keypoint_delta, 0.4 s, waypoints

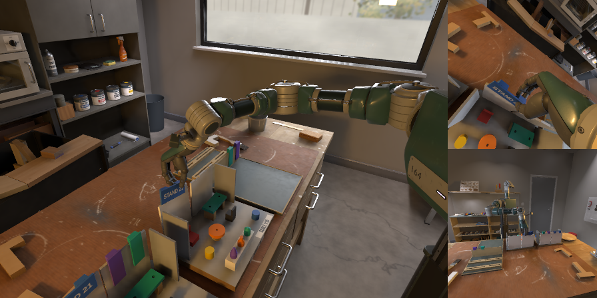R -123 471 638, 10 98 -14, -88 16 45, 11, tips 15 34 124, 24 60 125, 6 60 125, -10 43 56, -22 42 51. Base. Camera 656, 1 49 87, 100 -2 0

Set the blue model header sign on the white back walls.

R498504491495502522514498512t500512496i499494498m500494497r500500500l501499501 B500500500
